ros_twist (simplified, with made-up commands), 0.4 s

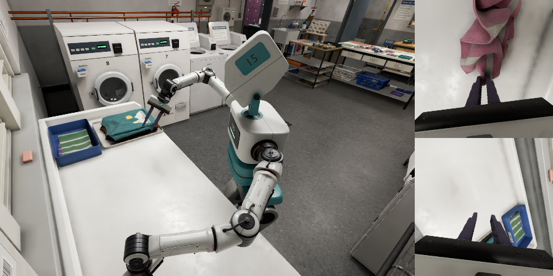R 578 -217 1069, 51 24 -83, 86 -9 50, 39. L 525 542 902, 1 1 -100, 68 73 1, 13. Base. Camera 409 854 1731, -13 -81 -57, -99 12 6

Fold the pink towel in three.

right_twist: {linear: {x: -0.075, y: -0.049, z: 0.014}, angular: {x: 0.22, y: 0.10, z: -0.09}}
right_gripper: {position: 0.042}
left_twist: {linear: {x: -0.034, y: -0.037, z: 0.142}, angular: {x: -0.01, y: 0.01, z: -0.63}}
left_gripper: {position: 0.007}
cmd_vel: {linear: {x: 0.000, y: 0.000}, angular: {z: 0.000}}
